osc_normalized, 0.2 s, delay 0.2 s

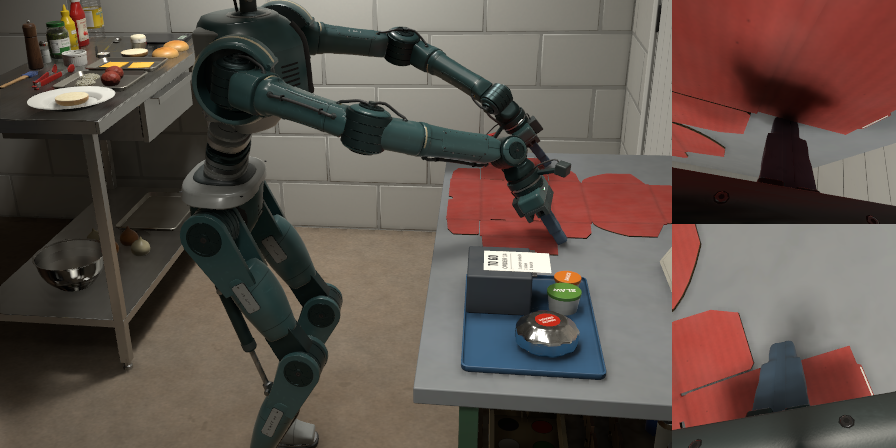R 711 -248 16, 54 -8 -84, -14 -99 0, 0. L 711 205 16, 61 9 -79, -14 99 0, 0. Base. Camera 532 -1845 757, -16 90 -41, 99 16 -4

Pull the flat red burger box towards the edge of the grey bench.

[-0.186, 0.016, -0.001, 0.008, 0.102, 0.000, 1.00, -0.202, 0.022, -0.004, -0.016, 0.136, 0.000, 1.00, 0.000, 0.000, 0.000]
